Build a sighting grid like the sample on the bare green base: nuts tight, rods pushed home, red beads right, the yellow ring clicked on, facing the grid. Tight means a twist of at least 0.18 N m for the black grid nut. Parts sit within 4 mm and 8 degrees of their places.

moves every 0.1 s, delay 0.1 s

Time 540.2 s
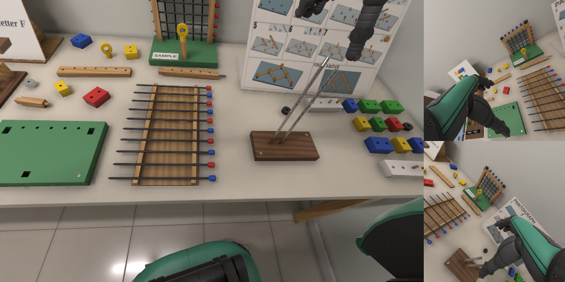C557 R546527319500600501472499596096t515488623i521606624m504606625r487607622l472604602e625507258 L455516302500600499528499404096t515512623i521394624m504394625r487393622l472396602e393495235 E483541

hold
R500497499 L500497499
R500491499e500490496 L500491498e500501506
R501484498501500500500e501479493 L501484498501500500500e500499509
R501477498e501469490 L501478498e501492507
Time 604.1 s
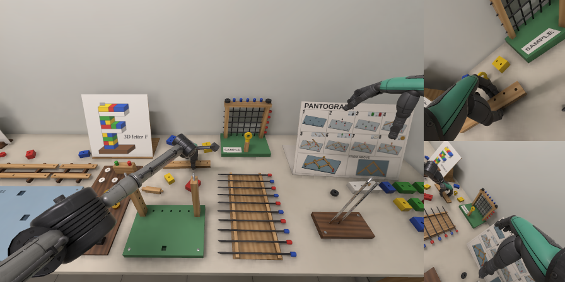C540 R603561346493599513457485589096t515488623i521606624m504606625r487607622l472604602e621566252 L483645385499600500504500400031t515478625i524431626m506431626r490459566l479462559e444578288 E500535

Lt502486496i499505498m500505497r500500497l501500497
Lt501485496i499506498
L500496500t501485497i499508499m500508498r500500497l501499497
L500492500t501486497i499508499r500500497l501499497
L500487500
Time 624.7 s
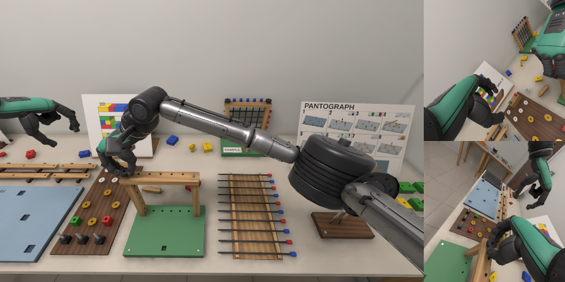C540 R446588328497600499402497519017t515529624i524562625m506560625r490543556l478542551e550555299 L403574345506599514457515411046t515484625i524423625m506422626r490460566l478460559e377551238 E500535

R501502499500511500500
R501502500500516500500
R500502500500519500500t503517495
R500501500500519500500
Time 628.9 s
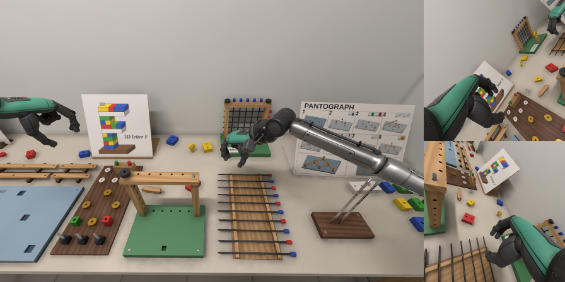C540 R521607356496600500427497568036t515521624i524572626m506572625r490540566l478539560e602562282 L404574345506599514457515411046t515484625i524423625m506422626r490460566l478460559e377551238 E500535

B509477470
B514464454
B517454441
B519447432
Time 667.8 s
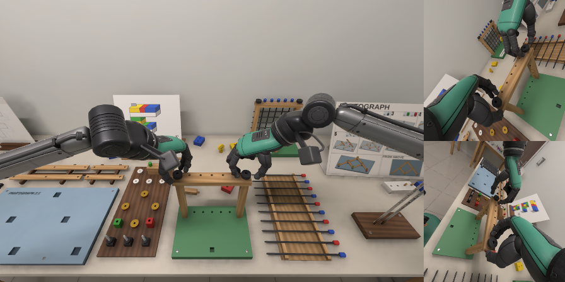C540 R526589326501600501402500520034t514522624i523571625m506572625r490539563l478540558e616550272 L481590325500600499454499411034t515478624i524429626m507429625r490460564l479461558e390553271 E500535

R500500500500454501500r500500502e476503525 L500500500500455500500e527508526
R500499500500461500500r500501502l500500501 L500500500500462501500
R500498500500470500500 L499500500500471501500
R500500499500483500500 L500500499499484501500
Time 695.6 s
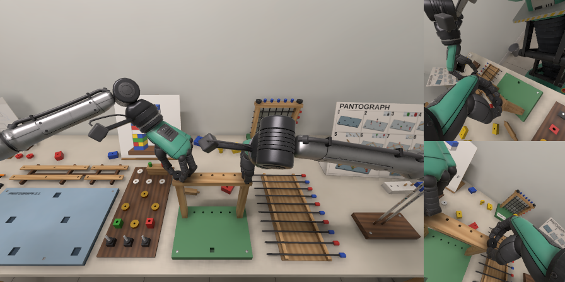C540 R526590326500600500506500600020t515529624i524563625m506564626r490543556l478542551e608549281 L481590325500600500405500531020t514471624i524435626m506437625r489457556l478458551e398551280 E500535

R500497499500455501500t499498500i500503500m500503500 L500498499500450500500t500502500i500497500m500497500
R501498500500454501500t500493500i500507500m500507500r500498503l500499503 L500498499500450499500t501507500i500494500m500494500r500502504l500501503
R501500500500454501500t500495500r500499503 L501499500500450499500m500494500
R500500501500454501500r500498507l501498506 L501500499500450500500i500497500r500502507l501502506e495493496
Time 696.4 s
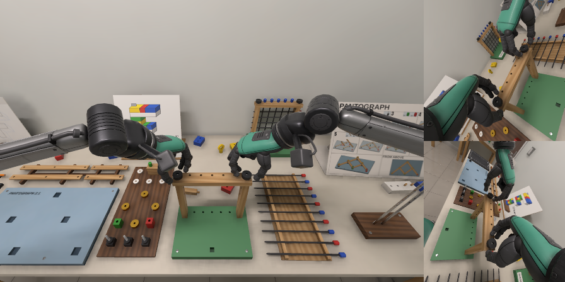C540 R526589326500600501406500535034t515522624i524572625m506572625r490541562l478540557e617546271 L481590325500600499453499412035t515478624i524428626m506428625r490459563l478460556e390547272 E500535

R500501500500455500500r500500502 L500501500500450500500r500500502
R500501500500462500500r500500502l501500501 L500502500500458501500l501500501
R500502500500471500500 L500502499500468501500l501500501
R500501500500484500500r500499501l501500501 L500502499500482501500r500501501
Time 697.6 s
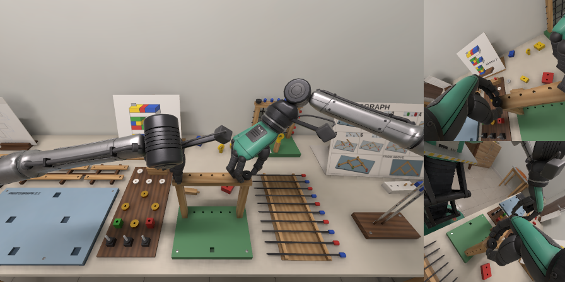C540 R526590326500600502408500462025t515526624i524567625m507567625r490540566l478539560e607549282 L481590325500600499532499405025t515473624i524433626m506432625r490460566l478461559e405552286 E500535

R500499500500507500500t500504500 L500500500500507500500m500504500e495494497
R500499500500512500500t500501500i500499500m500499500 L500500500500512500500t500499500i500501500m500502500
R500500500500520500500t501508498i499496499m499497498r500500499l501501499 L499500500500521500500t501494498i499505498m500502499r500500499l501500499
R500500499500528500500t502515495i499493497m499493496r500500497l501500497 L500500499500529500500t501487496i498509497m500504498r500500497l501500497
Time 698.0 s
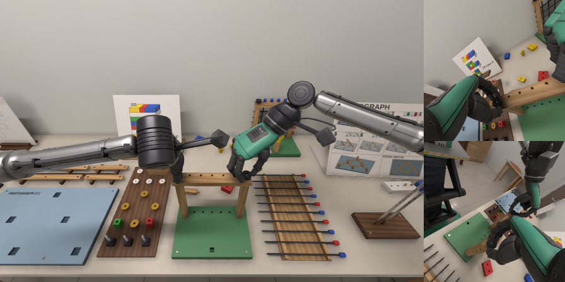C540 R526590326500600501403500474021t515528625i524564626m507564626r490540566l478539560e609548280 L481590325500600499519499402021t515472625i524436626m506436625r490460566l478461559e402551284 E500535

R500500499500535500500t502517494i498492497m499492496 L500499500500535500500t502481494i498511497m500507497
R500499499500538500500t502517495i499492497r500500497l501500497e517491481 L500499500500539500500t501483494r500500497
R500499499500539501500i498491498r500500497l501500497 L500499500500540499500t501483495i498511497m500508498r500500497l501499497
R500499500500540501500t502517495i499490497m500492497 L500499500500540499500m500508497
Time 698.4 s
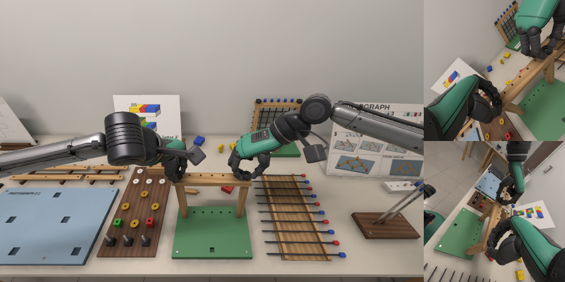C540 R526590326501600501403500523017t514531624i524563625m506562624r490540563l479539556e616547273 L481591325499600499469499405017t516469624i524437626m506437624r490460563l479461557e393549276 E500535

R500499500500540501500r500500497l500500498 L500499500500541499500r500500497
R500499500500540500500r500500497l500500498 L500499501500541499500t500484495m500506497r500499497l500500498
R500499500500539500500 L500499501500541499500t500485495i499509497m500505498l500500498
R499499500500539500500r500501498l500501498 L500499501500540499500t500486496r500499497l500500498
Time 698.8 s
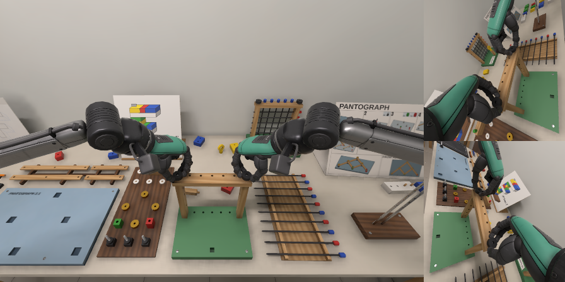C540 R526590326500600501430499571017t514531624i524563625m506562624r490540559l479539554e619545269 L481591325500600500423499437017t516469624i524438626m506437624r490460559l479460553e388547270 E500535

R499499500500539500500e488501516 L500499500500540500500t500487496i499508497l500499498
R500499500500540500500 L500499500500540500500m500505498r500499498
R500499501500540499500t504516495m500493498r500501499l500501499 L500499500500541500500m500504498
R500499501500538499500 L500499500500539499500e518504520
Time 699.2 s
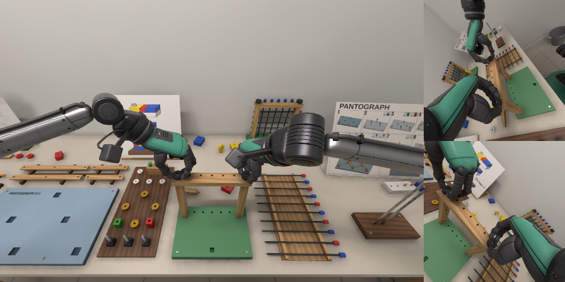C540 R526590326499600501477499597017t514531624i524563625m506562624r490540558l479540552e615546274 L481591325500600500401500488017t515470624i524438625m506437624r490459557l478459551e391548273 E500535

R500499500500532499500 L500499499500533499500t500486496m500505498r500499499l500499500
R500499500500525499500r499501499l500501499 L500499499500525500500
R500499499500514500500 L500499499501515500500t500484495i498509497m500506498r500498499
R500499499500505500500t503515496i498492498m500494498
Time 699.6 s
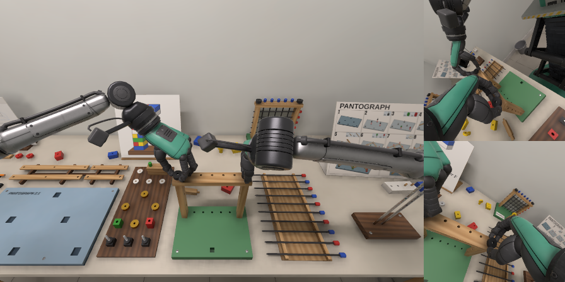C540 R526590326500600501518499598017t515530624i524563625m506562625r490541557l478541551e606548283 L481590325501600499405501530017t515469624i524438625m506437624r490458556l478458551e397550279 E500535

Rt503514496r500502499 L500499500
Lt501485495
Rt502510497i499493498m500496498r500501500 L500499500500499501500t501489497i499507498m500505498
R500499500500495500500t500504499i500498499m500498499r500499500 L500499500500494500500t500496499i500502499m500502499
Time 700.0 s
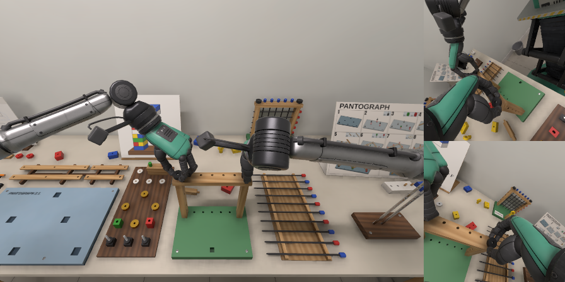C540 R526590326500600501520499598017t515530624i524563625m506562625r490543556l478542551e605549284 L481590325501600500405501532017t515469624i524438625m506437625r490457556l478458551e398550280 E500535

R500499500500487500500t500499500i500501500m500501500 L500499499500487500500t500501500i500499500m500499500
R500499499499474500500t500499500r500499500e520492483 L500498499500475500500t500501500i500498500
R500498499499463500500t500498500i500502500m500502500 L500498499500463500500t500502500i500498500m500498500
R501497499500457500500t500498500i500502500m500503500 L500497499500457500500t500502500i500498500m500497500e480489479
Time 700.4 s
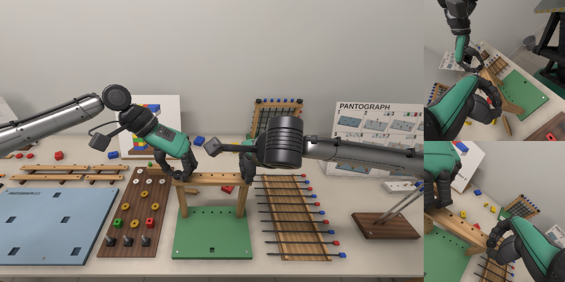C540 R526590326500600500495500600021t515528624i524565626m506563625r490542556l478542551e609548281 L481590325500600500400500507021t514471624i525436625m506435625r490457556l478458551e395550277 E500535

R501498499501456500500t500495500i500506500m500507500r500499502l500499501 L500498499499456500500t500505500i499493500m500494500r500501501l500501501
R500498500500456501500t500494500i500506500m500507500r500497503l500499503 L500498500500456499500t501506500r500501502l500500503
R500499500500456501500r500499506l501497504 L500500500500456499500m500496500r500502506l501502505
R500500500500455501500l501498505 L500500500500455500500r500501504l500501503
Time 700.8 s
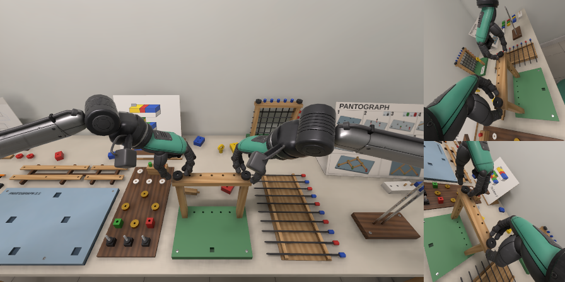C540 R526589326501600501438500578032t515523624i524571626m506570625r490540558l478541552e617545271 L481590325500600500415500448032t515477624i524429625m506430625r490458557l478459553e388546270 E500535

R501501500500455501500r500500504l501499503 L500499500500455500500r500502506l501502505
R500500501500455501500l500500502 L501499500500455500500r500501505
R500500501500455500500r500500502l500500502e488503516 L501500500500455500500l501501503e518503522
R500500500500455500500r500500502 L500501500500455501500l500500502
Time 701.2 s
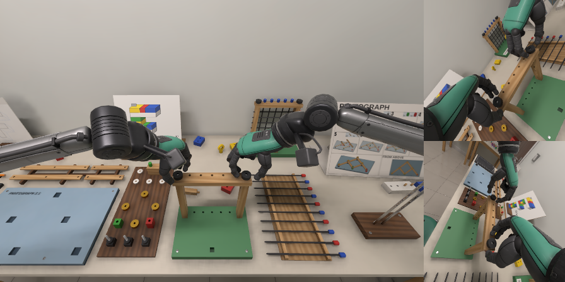C540 R526589326500600502404500527035t515522624i524572626m506572625r490540563l478539556e617545271 L481590325500600499462499408034t515478624i524428625m506429625r490460564l479461558e390547272 E500535

R500501500500456500500r500500502 L499501500500456501500r500500501
R499502500500462500500r500500502l501500502 L499502500500463501500
R499502500500471500500 L500502500500471501500
R500501499500484500500 L500502499499484501500
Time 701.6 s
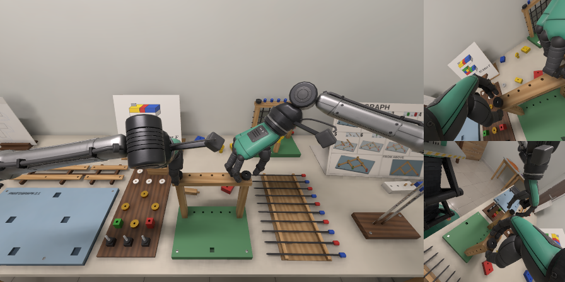C540 R526590326500600502405500470035t515522624i524572626m506572625r490540566l479539559e610548279 L481590325500600500517500401035t515478624i524428625m506429625r490460566l478461560e399549282 E500535

L500501499499494501500
R500500499
hold
hold
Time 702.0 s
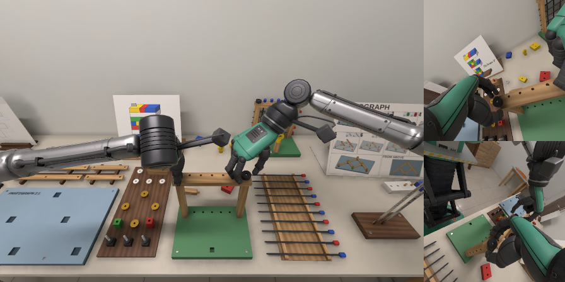C540 R526590326500600501408500462035t515522624i524572626m506572625r490540566l479539559e607548282 L481590325500600499526499403035t515478624i524428625m506429625r490460566l478461560e403550285 E500535

L500500500500500500500
R500500501
hold
R500500500
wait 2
R501500500500502500500t500505500i500494500m500495500 L500500500500502500500t500495500i500505500m500505500
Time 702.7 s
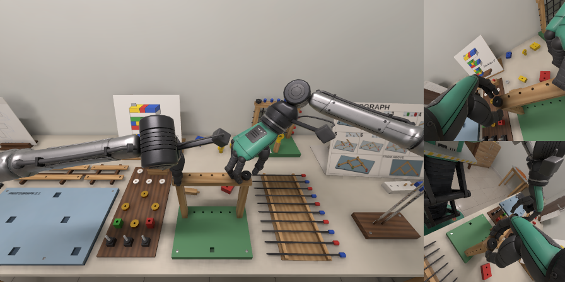C540 R526590326500600501408500462035t515522624i524572626m506572625r490540566l479539559e607549282 L481591325500600499526499403035t515478624i524428625m506429625r490460566l478461560e403550285 E500535

R501499500500504500500t500510500 L500500500500503500500t500491500m500509500
R501499500500505500500t500504500i500494500m500495500 L500500500500503500500t500496500i500505500m500504500
R500499500500504500500t500503500i500495500m500495500 L500500500500504500500t500497500i500505500m500504500
R500500500500507500500t500499500i500499500m500499500 L500499500500508500500t500497500i500505500m500502500
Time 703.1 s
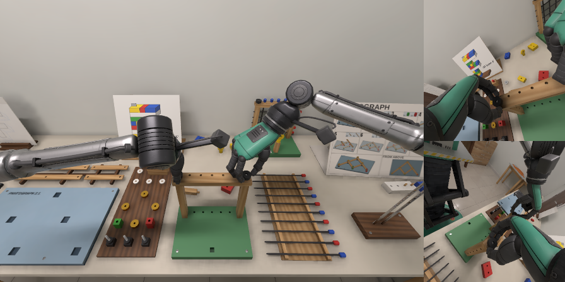C540 R526590326500600501406500467023t515528624i524566626m506567625r490540566l479539559e608548281 L481591325499600499523499403023t515472624i524434625m506435625r490460566l478461560e403550285 E500535

R500500500500512500500t500505499i499497499m500498499r500500499e507495494 L500499500500513500500e489494492
R500500500500520500500t501513497i499494498m500495498r500500497l500500498 L500499500500521499500t500501500i500501500m500499500
R500499499500527500500t502520494i498490497m500491496 L500500500500528499500t501493498i499504499m500502499r500500499l500500499
R500500499500532500500r500500497l501500497 L500500499500534500500t501485495i499508497m500506497r500500497l501500497
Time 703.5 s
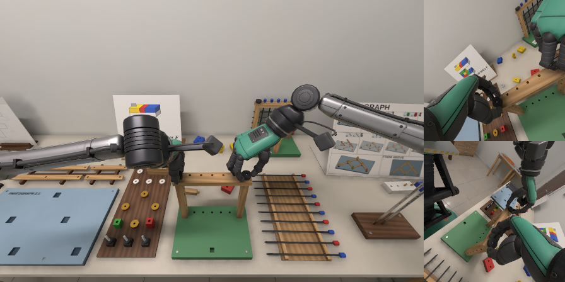C540 R526590327500600501401500488018t515530624i524563625m506565625r490540564l479539558e611547278 L481591325500600499500499400021t515472624i524436626m506436625r490460566l478461560e398549281 E500535

R500499499500536500500m499490496r500500497l501501497 L500500499500538500500t502481494i498510497m500509497
R500499499500538500500r500500497 L500499500500540499500m500507497r500500497
R500499499500538501500m499491497r500500497l500500498 L500499501500540499500t501482495i498511497m500507498r500500497l501500497
R499499500500538501500r500500497l500500498 L500499501500540499500e491494489
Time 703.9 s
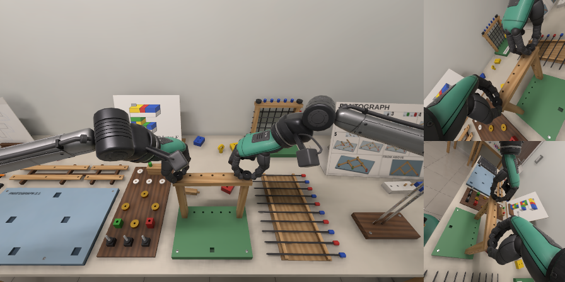C540 R526590326500600501407500537017t515531624i523562625m506564624r490540561l479540555e617545271 L481591325499600499449499414017t516470624i523436625m506438624r491460562l479461557e390547273 E500535

R499499500500538500500 L500499500500540499500r500500497
R500500500500538500500r500501497l500501498e498497503 L500499500500541499500t500483495r499500497l500500498
R500500500500538500500 L499499500500541500500t500485496i499510497m500506498l500500498
R500499500500538500500 L499499501500540500500t500487496i499509497m500505498r499499498
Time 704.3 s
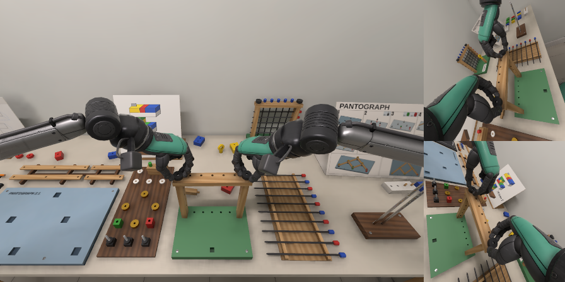C540 R526590326500600501439499579017t515531624i523562625m506564625r490540558l479540553e618544270 L481591325500600499411500455017t516469624i523436626m506438625r490460559l479461554e388546270 E500535

R500499500500538500500r499501499l500501499 L500500500500540500500t500488496m500504498r500499498l500499498
R500499501500539500500 L501499500500540500500t499490497i499507498
R500499501500537500500e476504525 L501499500500539500500t499494498i500505498m500501499r500499499
R500499500500532499500i499491497r500501499l500501499 L500499500500534499500t499493498m500502499r500498499l500499499
